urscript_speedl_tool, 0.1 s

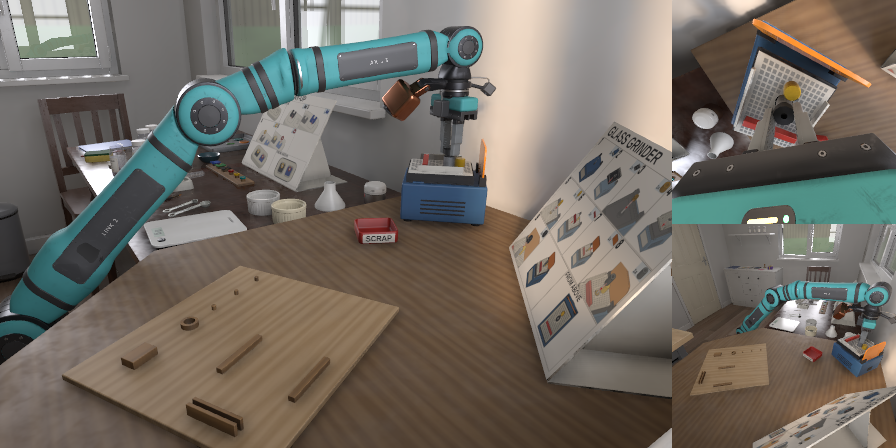R 265 252 1131, 0 100 0, 45 0 -89, 26. Base. Camera 414, 0 36 93, 100 0 0

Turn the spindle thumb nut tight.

speedl(in_tool([0.000, 0.000, 0.000, 0.00, 0.00, 0.00]), a=5)
rq_move(162)
set_base([0.000, 0.000, 0.00])
